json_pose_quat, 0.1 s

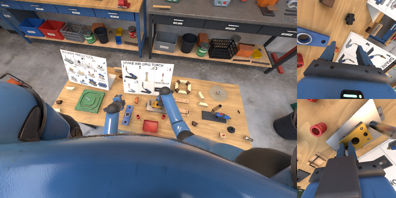R 462 -38 65, 0 0 -100, 51 86 0, 14. L 421 282 137, 63 12 -77, 71 31 63, 65. Base. Camera 91 10 923, 43 7 -90, 17 -99 0
{"right": {"position": [0.462, -0.038, 0.065], "rotation": [0.000, 0.263, 0.965, 0.001], "gripper": 0.014}, "left": {"position": [0.421, 0.282, 0.137], "rotation": [0.238, 0.532, 0.775, 0.244], "gripper": 0.065}, "base": [0.000, 0.000, 0.000]}

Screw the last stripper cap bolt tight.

{"right": {"position": [0.461, -0.042, 0.064], "rotation": [0.000, 0.013, 1.000, 0.001]}, "left": {"rotation": [0.239, 0.533, 0.774, 0.244]}}
